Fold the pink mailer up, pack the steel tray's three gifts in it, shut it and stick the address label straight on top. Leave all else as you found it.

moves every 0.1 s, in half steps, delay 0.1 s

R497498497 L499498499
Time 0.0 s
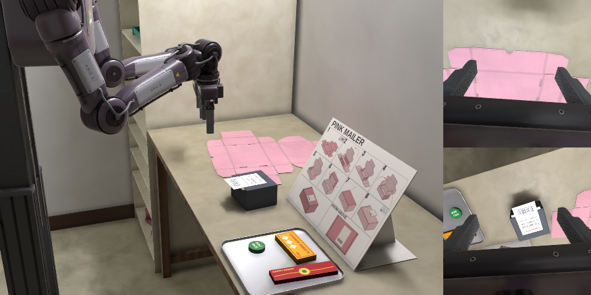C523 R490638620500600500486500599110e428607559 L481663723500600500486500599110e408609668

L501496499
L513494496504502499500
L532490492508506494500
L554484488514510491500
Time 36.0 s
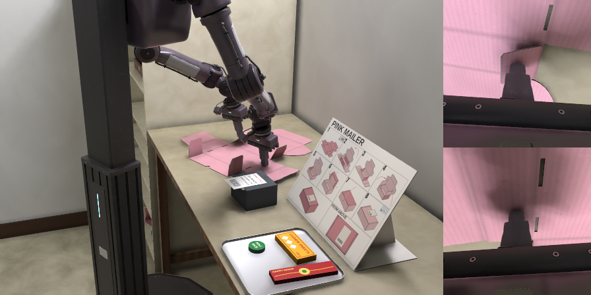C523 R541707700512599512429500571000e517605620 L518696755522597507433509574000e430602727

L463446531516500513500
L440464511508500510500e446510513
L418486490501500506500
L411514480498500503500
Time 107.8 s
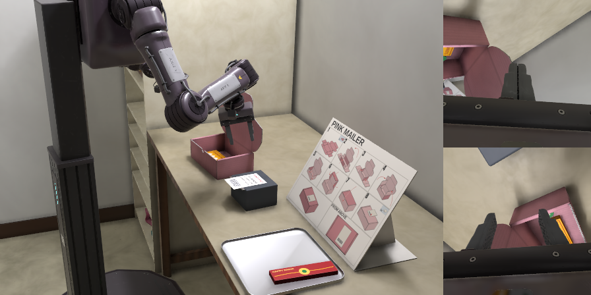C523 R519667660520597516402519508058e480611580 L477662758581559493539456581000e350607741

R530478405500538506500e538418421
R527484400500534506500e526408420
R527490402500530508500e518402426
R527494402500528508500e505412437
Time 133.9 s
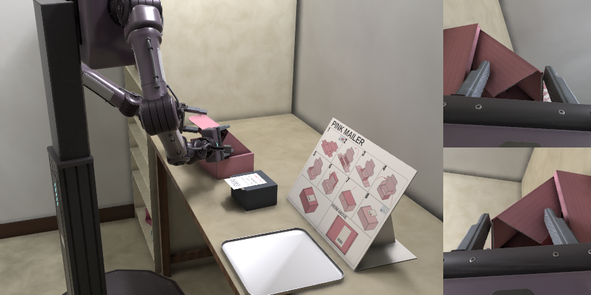C523 R506674681552508585519596479075e460614571 L485674724599508493506404471075e358616731

L496510499506500493500
R498500499501500498500
L501500498500500500500
hold
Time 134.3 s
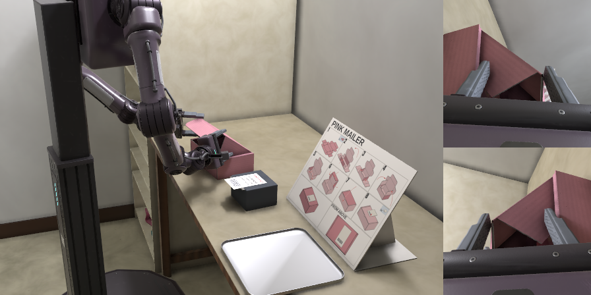C523 R506675681552503585526595481075e459615572 L484675724600503492500406467075e359617731

hold
R498496501500500500507
R498494501
R498500501
R498508501 L495500503
R498514499 L472494526
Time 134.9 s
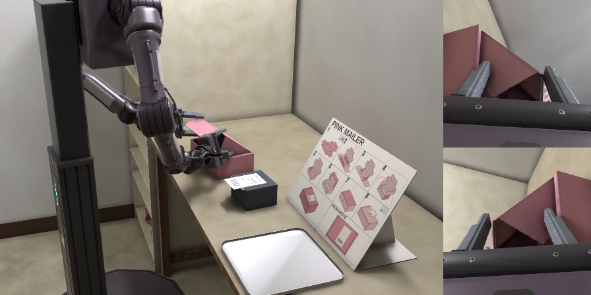C523 R506676681552503585526594480076e459615573 L484675724600503492501406467075e359617731

R499516498 L450482546497498503467
R497516497 L456464532488488515500
L476450504477476531500
L489444489471472538500
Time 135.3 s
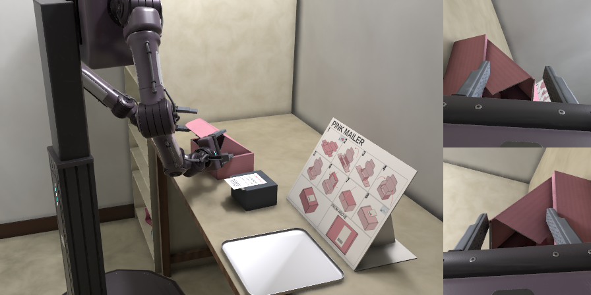C523 R506676681552501585528594482080e458616574 L476670730599512498511404474069e348608732

L492446485471470538500e455470461
L496452478471470538500e471486448
L503460466473472538500
L516476442476476533500
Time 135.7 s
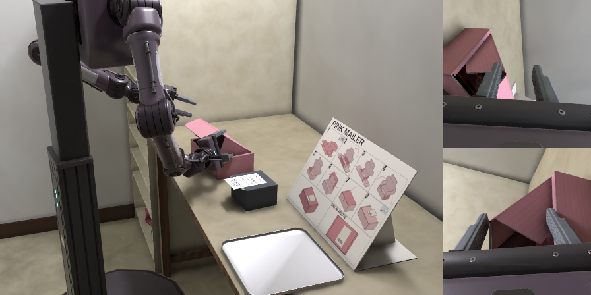C523 R506677681552501585528594482080e458616574 L474659726590541514541409501042e341605721

L530492421480480528500
L538500413481480524500
L539502411481482524500
L539508411483484522500
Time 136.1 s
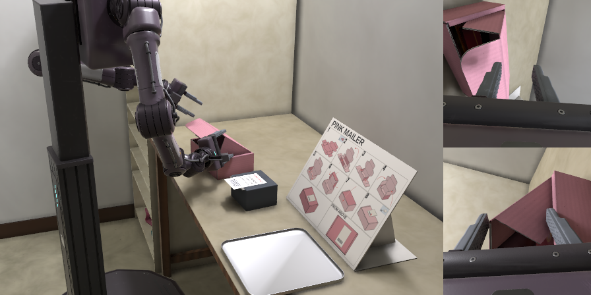C523 R506677681552501585528594482080e458616574 L481657709577561519557421523042e353614698

L540516414487488517500
L541528418493494511500e572520456
L539534428e560524494
R496514501 L521524460e535518508
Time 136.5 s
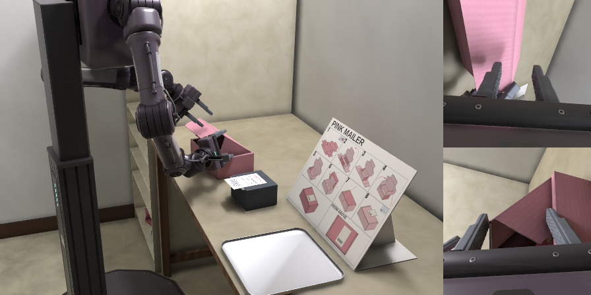C523 R506676681552501585527594482080e458616574 L490662690568571519564430533042e369619687

L505508489
hold
hold
hold
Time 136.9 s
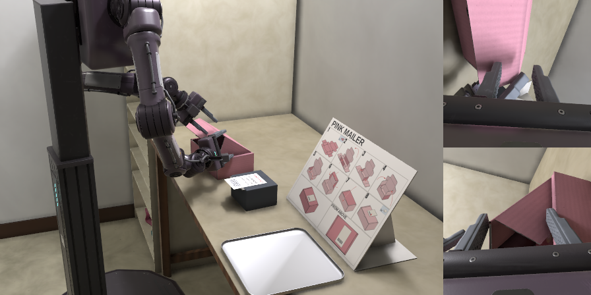C523 R506677681552501585528594482080e458616574 L491664686568571519564430533042e370620688

hold
L499500504
hold
L499498504
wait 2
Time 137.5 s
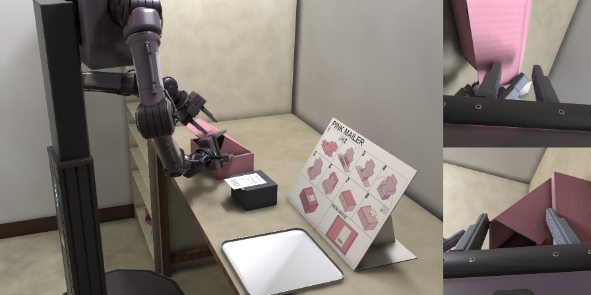C523 R506677681552501585528594482080e458616574 L491664686568571519564430533042e370620688

hold
L502518501
L504534499
L506534502
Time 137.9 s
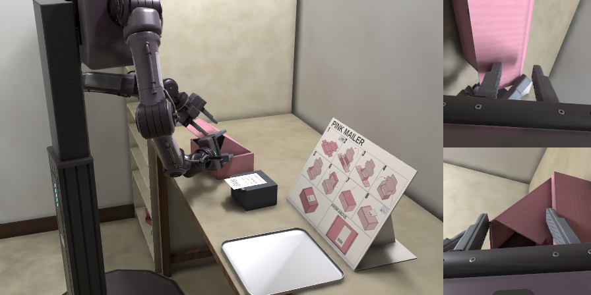C523 R506677681552501585528594482079e458616574 L492667686568571519564430533042e370620689

L507526504
L509520507
L511518507
L512518508501500498500
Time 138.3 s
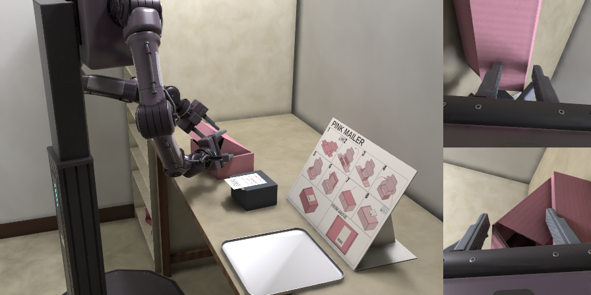C523 R506677681552501585528594482079e458616574 L494672687568571519564430533042e372621690

L512520508501500496500
L514518510502500492500
L514518510503502490500
L507522506504502486500
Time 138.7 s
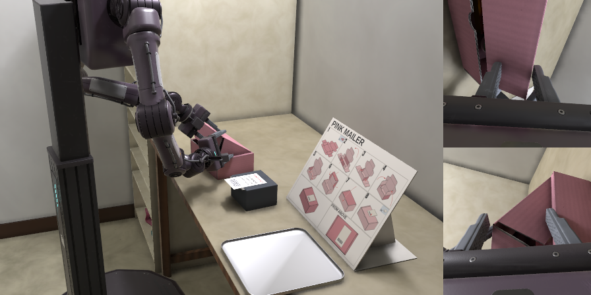C523 R506677681552501585528594482079e458616574 L496676688571567520561427531043e373622692

L499526504506502485500
L496528501506502487500
L494528500
L491520504498498506500
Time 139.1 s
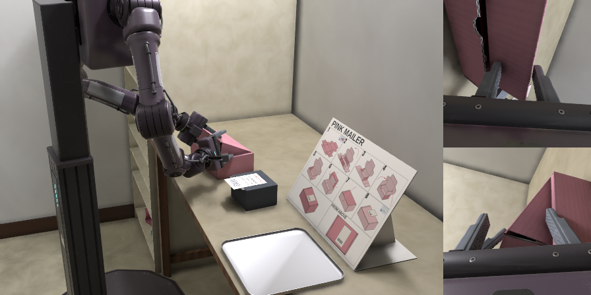C523 R506677681552501585528594482079e458616574 L495681688577560521554421528043e372622694

R496510501 L488510507492496521500
R496498501 L486506505488496530500
R498484493 L488508499487496534500e527502487
R508460448 L488516497487496534500e537510500
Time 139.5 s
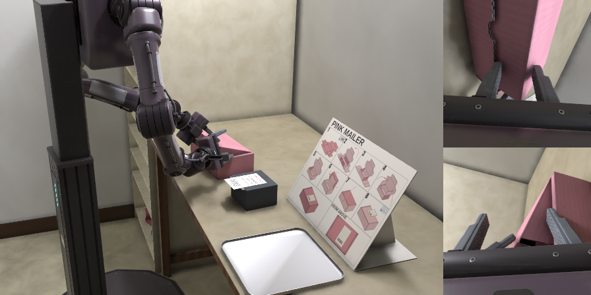C523 R506675680552503585527594481082e459615572 L493683688563576518568435535042e375622691

R518444403499502504460 L487520494489498532500e539512509
R516466403496512515460 L488526492492498523500e529508506
R510494424494522529460 L489528493494498513500
R505508437492528535460 L490528497
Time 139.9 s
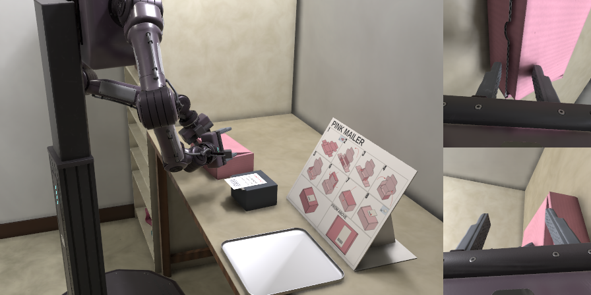C523 R509669663556510582517596477069e461604560 L491688686550586514576449540042e380624693

R506510439490532537470 L492522500
R507512438490532537500 L494518500
R507512438490530537500 L498512501
R507512438490530537500 L500508500
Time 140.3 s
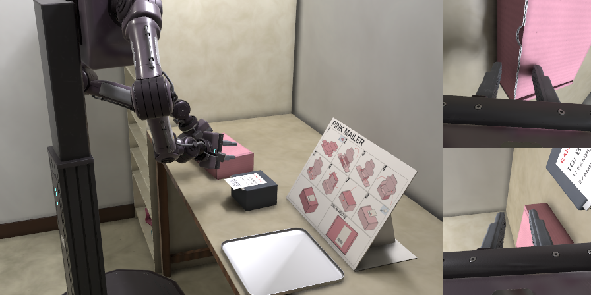C523 R511671649568533566483594470032e460595552 L490692686548586513577451540042e381624692

R505510443490528535500 L500504500500500500460
R503506466494518521500 L500484500499502502460
L500462506500504500460
L504460538501518490500
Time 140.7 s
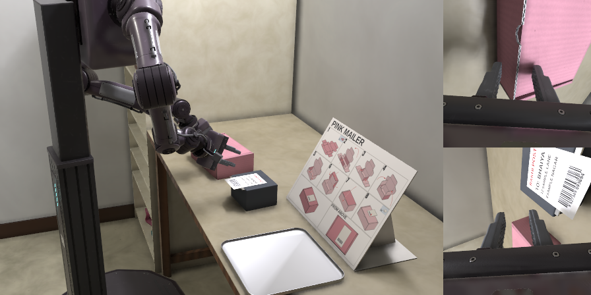C523 R512673639569550552460587470032e462587548 L491689687549586513577450539042e380624693

L502474569503536480500
R495498503 L504476584505542474470e436494561
L506478585505544472500
L506478583503544474500
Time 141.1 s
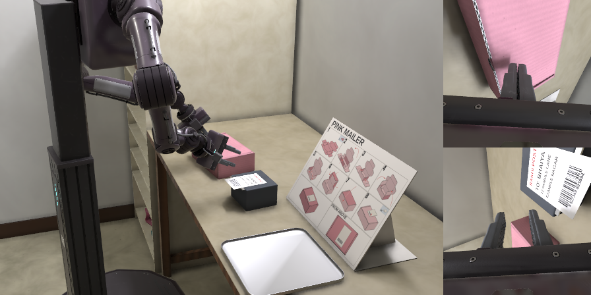C523 R512673639569550552460587470032e462587548 L492683703564577500576437515000e369623706

L505478580503544474500
L505478580505544474500
L505480580504544476500
L504480582502544476500
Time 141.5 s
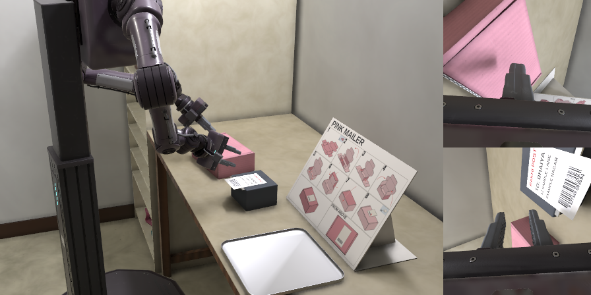C523 R512673639569550552460587470032e462587548 L494679720573565480564424488000e368622724

L504480578502542478500e531490585
L501486548502526486500
L500494516
hold
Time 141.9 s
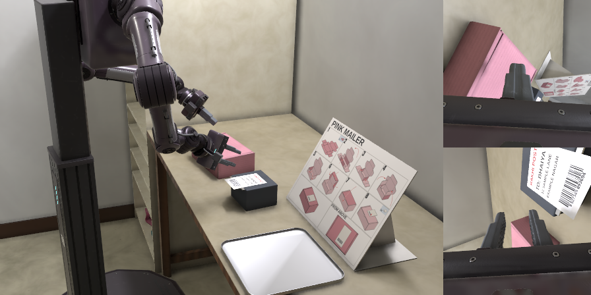C523 R512673639569550552460587470032e462587548 L494677731574558466552418476000e371621735

hold
hold
hold
R498498501
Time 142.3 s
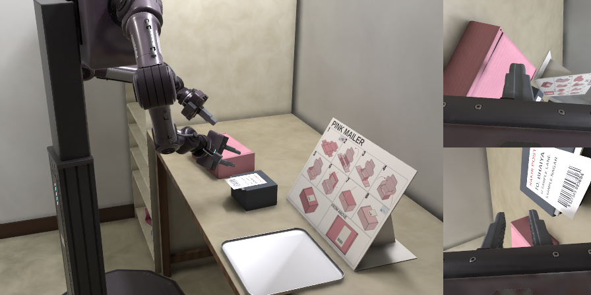C523 R512673639569550552460587470032e462587548 L494677731574558466552418476000e372621736

L496498499
hold
R498498499
hold
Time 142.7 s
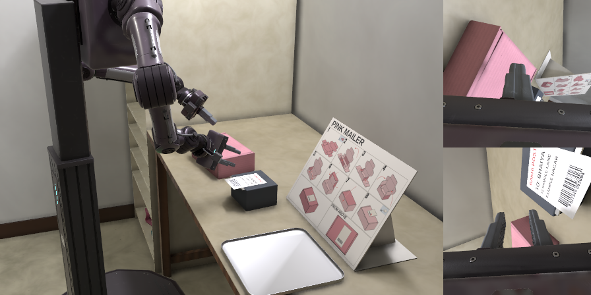C523 R512673639569550552460587470032e462587548 L494677731574558466552418476000e371621735

hold
R476508473504500495500
R451518445507500491500
R439522434509498490500
R443522435509498488500
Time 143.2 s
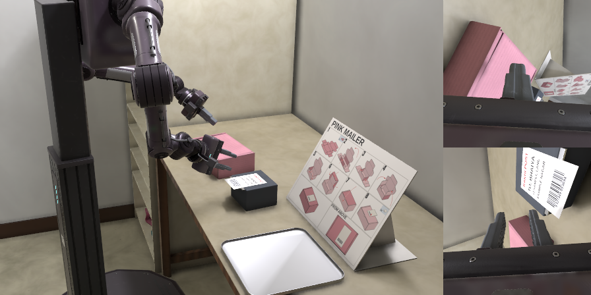C523 R506675631571545554464589473032e458586547 L494677731574558466552418476000e371621735

R443522437509500488500
R447524442508500488500
R468532456508500488500 L500500500
R496540478507500489500
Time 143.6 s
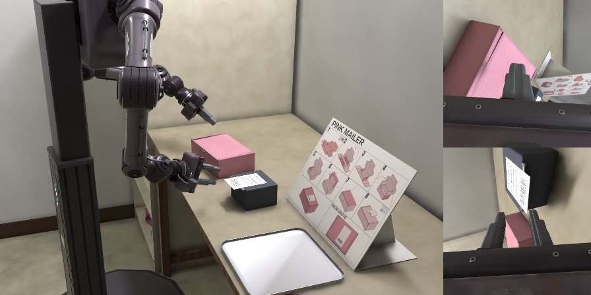C523 R494681618574535558472594478032e449590548 L494677731574558466552418476000e372621735

R528538512
R546532535
R536518528500500500500
R512504509
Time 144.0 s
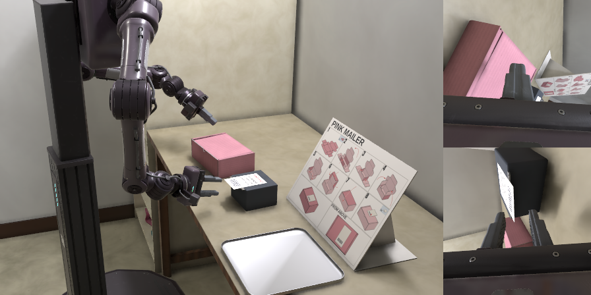C523 R501689621575531558476595481032e448598553 L494677731574558466552418476000e372621735

hold
hold
hold
hold
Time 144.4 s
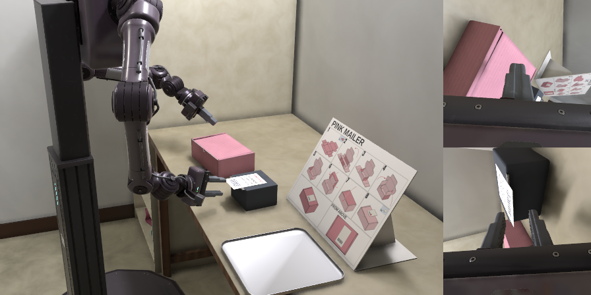C523 R501689621575531559476595481032e448598553 L494677731574558466552418476000e371621735

R524500519
R544500537e526512511
R540500534
R525500521
